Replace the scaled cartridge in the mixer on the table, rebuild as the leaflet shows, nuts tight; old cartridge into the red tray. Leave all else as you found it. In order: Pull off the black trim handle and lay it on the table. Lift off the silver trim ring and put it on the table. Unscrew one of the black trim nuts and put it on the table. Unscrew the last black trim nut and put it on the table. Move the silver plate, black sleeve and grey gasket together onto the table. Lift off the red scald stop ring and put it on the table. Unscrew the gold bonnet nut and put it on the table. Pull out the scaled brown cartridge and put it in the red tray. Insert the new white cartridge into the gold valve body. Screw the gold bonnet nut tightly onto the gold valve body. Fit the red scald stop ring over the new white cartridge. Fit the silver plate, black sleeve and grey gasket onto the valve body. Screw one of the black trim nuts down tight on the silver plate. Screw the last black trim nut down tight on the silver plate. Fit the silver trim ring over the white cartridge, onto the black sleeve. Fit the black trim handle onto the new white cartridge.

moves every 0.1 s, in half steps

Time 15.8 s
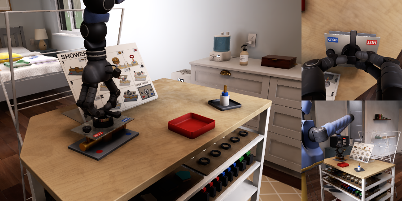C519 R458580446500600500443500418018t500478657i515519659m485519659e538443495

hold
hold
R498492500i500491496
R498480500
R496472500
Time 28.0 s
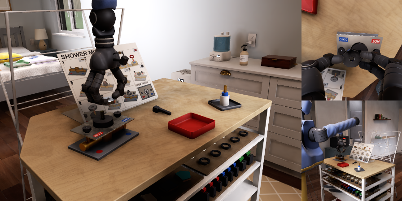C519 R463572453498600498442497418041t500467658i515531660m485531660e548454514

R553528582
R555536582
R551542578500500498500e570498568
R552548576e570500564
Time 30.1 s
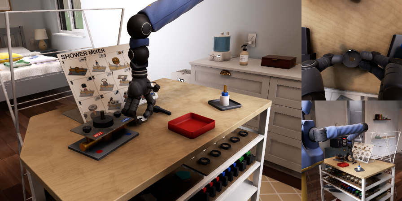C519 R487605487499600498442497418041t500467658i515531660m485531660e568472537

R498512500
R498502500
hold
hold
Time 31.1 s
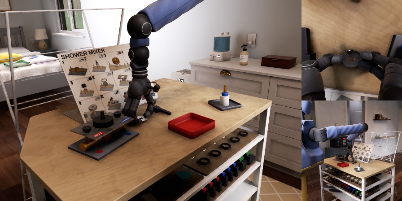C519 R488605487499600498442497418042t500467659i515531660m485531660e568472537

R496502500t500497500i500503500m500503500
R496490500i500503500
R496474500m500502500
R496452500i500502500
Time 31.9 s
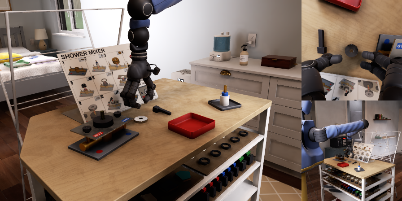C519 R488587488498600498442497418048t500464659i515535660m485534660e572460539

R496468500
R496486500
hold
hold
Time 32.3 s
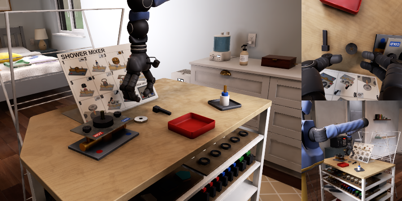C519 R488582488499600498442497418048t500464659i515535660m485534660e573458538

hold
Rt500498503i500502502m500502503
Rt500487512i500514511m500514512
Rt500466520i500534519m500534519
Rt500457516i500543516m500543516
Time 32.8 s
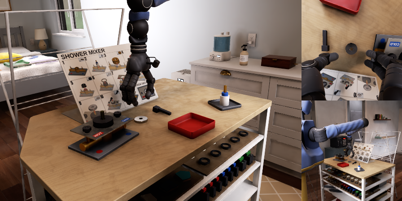C519 R488582488499600498442497418092t500442675i515557676m485557676e572458538

Rt500461507i500537508m500537508
Rt500475499i500520501m500520501
Rt500487497i500512498m500512498
Rt500494498
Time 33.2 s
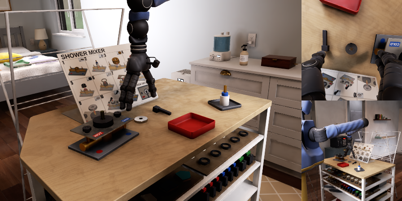C519 R488582488499600498442497418152t500409677i515587679m485587679e572458538

hold
R494498498500506500500t500509500i500492500m500492500
R490490492500518500500t500513500i500488500m500488500
R485482481500534500500t500513500i500488500m500489500
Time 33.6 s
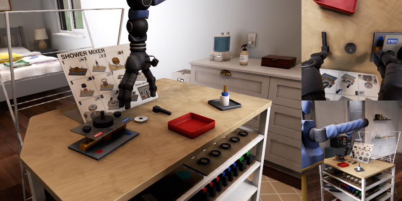C519 R487580486498600498435497424139t500418677i515580679m485579679e572457538

R475478467500548500500t500509499i500490499m500490499
R465476455500562500500t500507500i500489500m500489500e486484486
R456476443500576500500t500506500i500489500m500489500e473488475
R450480432500586500500t500506500i500488500m500488500e465494469
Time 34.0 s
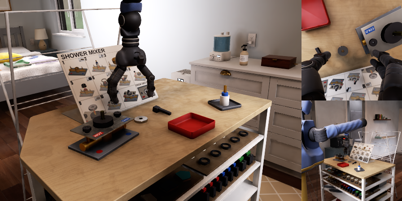C519 R480574476497600499407497464117t500427677i515567678m485567678e566458533

R448492428500590500500t500507500i500488500m500489500e459504465
R450500432500582500500t500507500i500488500m500489500e459494461
R458504443500568500500t500508500i500488500m500488500e467466459
R469508459500550500500t500509500i500488500m500488500e477452463
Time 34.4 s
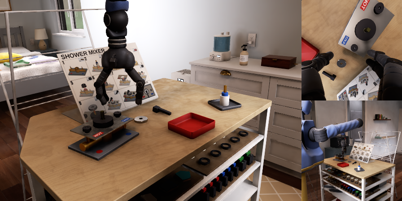C519 R471574463498600501402498519095t500436677i515553678m485554678e555459523

R481512475500530500500t500509500i500488500m500488500e493456480
R488514488500514500500t500509500i500488500m500488500e504466494
Rt500509500i500488500m500488500
Rt500509500i500488500m500488500
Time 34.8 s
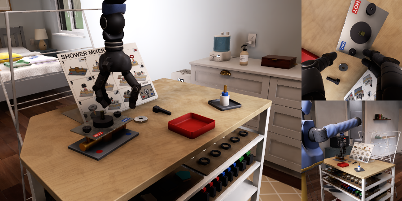C519 R469575461498600501404498529070t500447677i515539678m485540678e551455518

R496502500500500500500t500511500i500488500m500488500
R496504498t500512500i500488500m500487500
Rt500512500i500495500m500494500
Rt500512500i500495500m500494500
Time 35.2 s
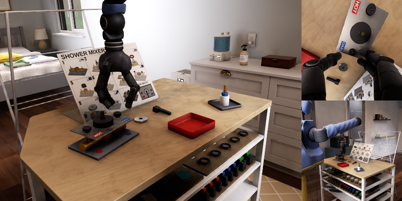C519 R469575461498600501404497529045t500460677i515528678m485528678e551455518

Rt500512500i500496500m500496500
Rt500512500
Rt500503499i500496499m500495499
Rt500502500i500499500m500499500
Rt500504499i500497499m500497499
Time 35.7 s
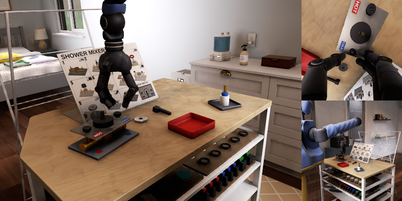C519 R469575461498600501404497529030t500470676i515523678m485523678e551455518

Rt500512497i500493498m500493498
Rt500503500i500501500m500501500
hold
R496508500
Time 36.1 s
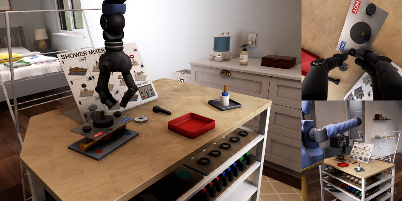C519 R469575461498600501404497529023t500476676i515522677m485522677e551455518

R496512500
R496514500
R496514500498500500500
R496514500
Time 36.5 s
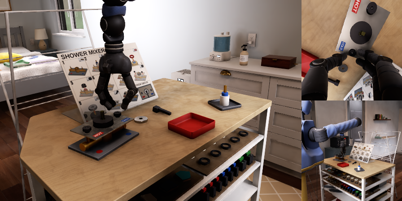C519 R469577461498600501404498529027t500475676i515524678m485524678e551456518

R496516500
R496516500
R496514498
R496514498
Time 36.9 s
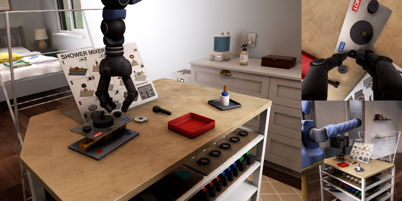C519 R469579461498600500404498529027t500475676i515524678m485524678e551458519

R496514500
R496514500
R496514500
R496516498
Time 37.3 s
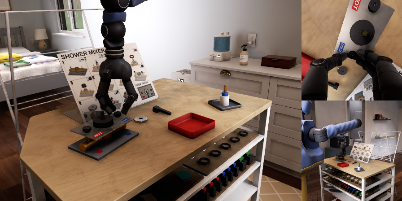C519 R469581461498600500404498529027t500475676i515524678m485524678e551460519

R496516498
R496516500
R496514500
R496514500
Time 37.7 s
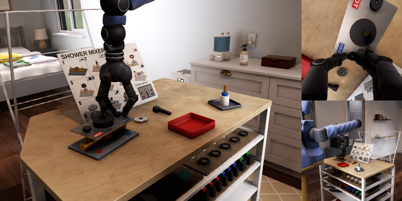C519 R469584461498600500404498529026t500475676i515524678m485524678e550461519

R496504500
hold
hold
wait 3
R496502500t500502500i500498500m500498500
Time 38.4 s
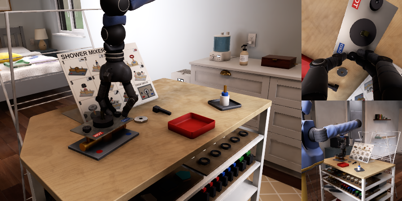C519 R469584461498600500404498529027t500475676i515524678m485524678e550461519

R496500498t500504500i500496500m500495500
hold
Rt500504500i500496500m500495500
Rt500504500i500496500m500499500
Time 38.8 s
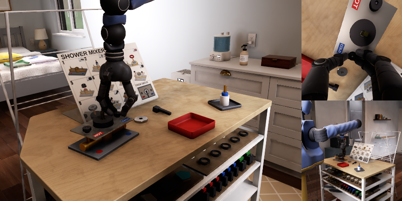C519 R469583461498600500404498529019t500479676i515520678m485520678e550461519

Rt500501500i500496500
Rt500499500i500496500m500501500
Rt500503499i500498499m500497499
R496504500500494500500t500511496i500494497m500491497
R498504500500458500500t500512496i500494497m500490497
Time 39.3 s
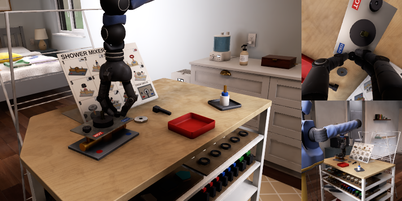C519 R469583461497600500404497528016t500480676i515518678m485519678e550461519

R498504502500420500500t500513495i500492497m500489496e514452502
R496502502502402500500t500514494i500492497m500489496
R494502502500396500500t500515494i500490497m500489496
R494504500500396500500t500516493i500488496m500489496e512448496
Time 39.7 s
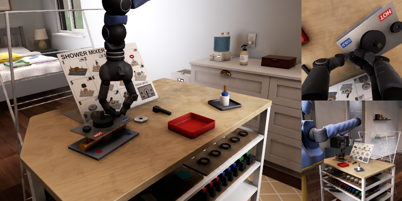C519 R469583461497600499407497463011t500482675i515516677m485516677e550455517

R494504500500398500500t500516493
R494504500500398500500e508438486
R494504502500396500500t500517493
R494504500502396500500
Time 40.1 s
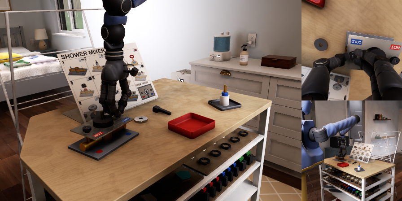C519 R469583462498600497458497409011t500482675i515516677m485515677e549447512

R494504500502398500500e505442478
R494504500500398498500
R494504498500394498500e503438470
R494504498500394500500
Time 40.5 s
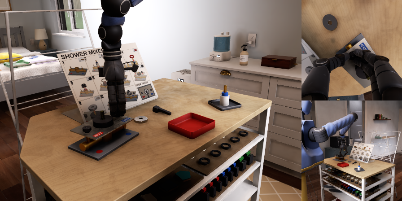C519 R468583462501600497531497405011t500483675i515516677m485516677e547439505

R494504498500392500500e503432460
R494504498500392500500
R494504498500392500500
R496504498500392500500e504434452
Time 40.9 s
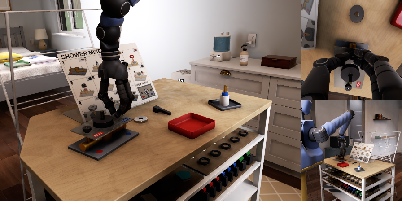C519 R468583461502600498590497456011t500483675i515516677m485516677e544431495

R496504498502392500500
R496504498502390500500
R496504498500392500500
R496504500500398500500e511450468
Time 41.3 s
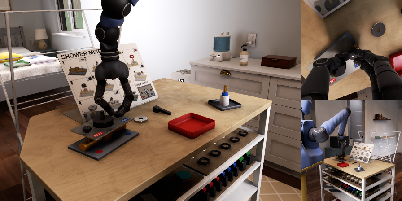C519 R468583461502600501594497534010t500483675i515516677m485516677e541423484

R496504500500402500500i500487495e514460486
R496504500500402500500e516466497
R498506500500402500500e518468501
R498506500502402500500e518468501
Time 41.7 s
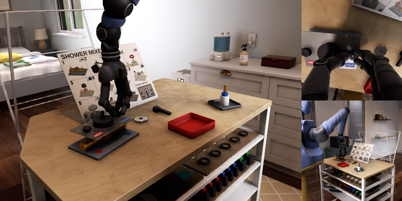C519 R468583460501600502548498588010t500483675i515516677m485516677e541421481

R496504500502402500500e518470503
R496504500500402500500e520468505
R496504502500402500500e520468505
R496504502500424500500e520470505
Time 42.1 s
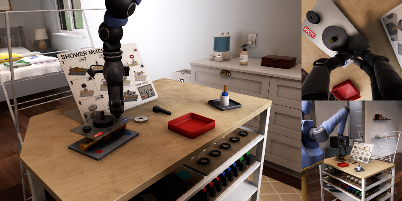C519 R469583460499600502477498597010t500483675i515516677m485516677e541421482

R494504500502462500500
hold
R492504500500500500500
hold
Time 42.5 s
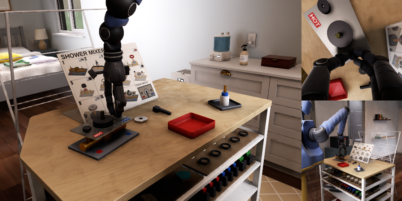C519 R469583460499600502461498592010t500483675i515516677m485516677e542420481

hold
R496504500500500500500
hold
R496504500
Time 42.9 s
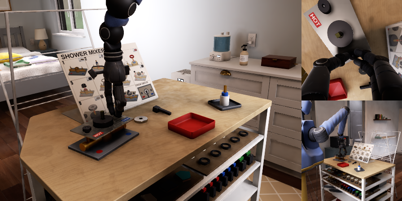C519 R469583460499600502461498592010t500483675i515516677m485516677e542420482

hold
R498504500500500500500
hold
hold
hold
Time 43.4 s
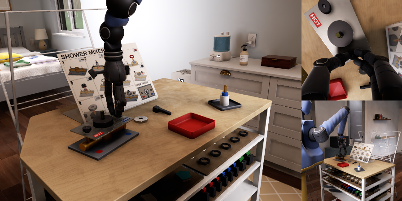C519 R469583460499600502461498592010t500484675i515516677m485516677e542420482

R494506500500504500500t500510496i500491496m500492497e516478509
R494506502500508500500t500503499i500497499m500498499e517486519
R494502502500512500500t500498500i500501500m500501500e521492533
R494498502502518500500t500497500i500504501m500503500e525496541
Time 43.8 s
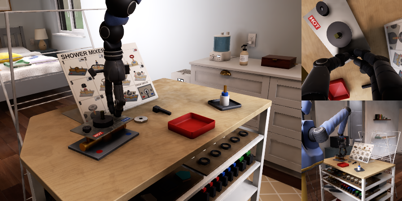C519 R469582460499600502467498594010t500483675i515515677m485516677e543422486

R494494502502528500500t500496500i500505501m500504500
R494492500500540500500t500496500i500506500m500505500
R494494498500566500500i500504500
R496500498500590498500t500497501i500504501m500503501
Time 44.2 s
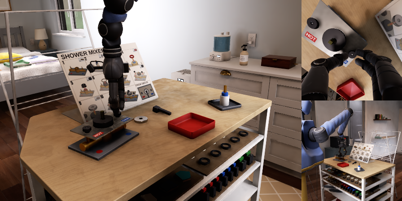C519 R468580460500600503505497600020t500479675i515521677m485521677e544426492

R494504500500602498500t500497501m500502501
R494506502500606500500m500502501
R496506502500606500500i500501500e521516543
R494504500500606500500t500499500
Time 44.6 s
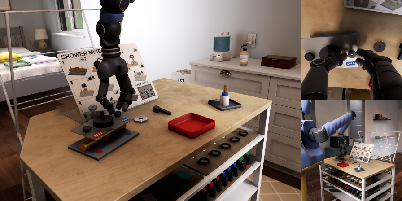C519 R468580461501600502567498575024t500476676i515523678m485523678e545434500

R494504500500604500500m500501500
R496504500500604500500e521518541
R496506502500604498500
R496506502498606498500
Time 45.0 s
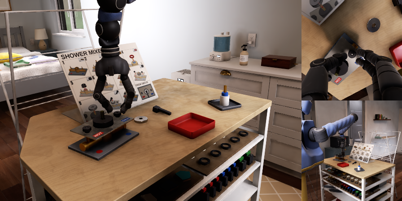C519 R468580461503600500600497497025t500476676i515523678m485523678e546443507

R496506502500604500500e525520541
R498504502500604500500
R498504498500604500500e523520537
R498506500500606500500
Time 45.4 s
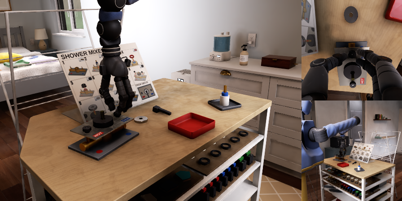C519 R468580461501600498570498429025t500476676i515523678m485523678e549452514

R496504500500604498500e523516533
R498506502498602498500
R498504500500598500500
R500506500500600500500e523516531
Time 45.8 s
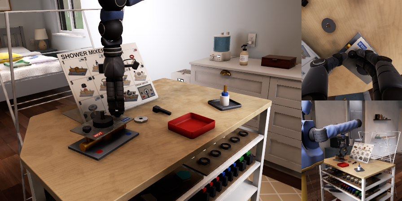C519 R468580462500600497503497400025t500476676i515523678m485523678e551460519

R498504498500600500500
R498506498500600500500
R496504498500600500500e517512521
R496504498498598500500
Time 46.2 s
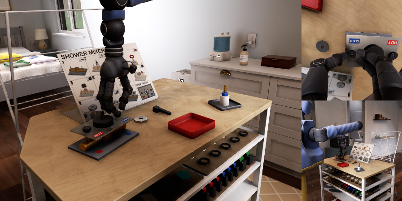C519 R468580461498600498435497424025t500476676i515523678m485523678e552467522

R498504498498598498500
R498506498500600498500e513512516
R496504498500600500500
R496504498500600500500
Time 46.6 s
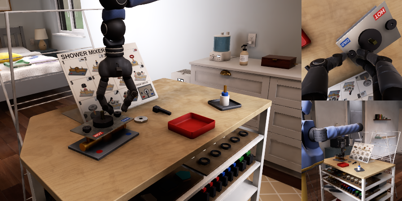C519 R469580461497600499401497487025t500476676i515523678m485523678e553472523

R496510498500588500500e510498510
R496520498500566500500e504466500
R496524498500540500500e504452498
hold
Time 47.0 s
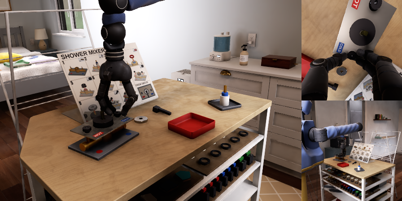C519 R469583461497600501405497530025t500476676i515523678m485523678e552471522

R496506498500504500500
hold
hold
Rt500504500i500495500m500495500
Re512470508
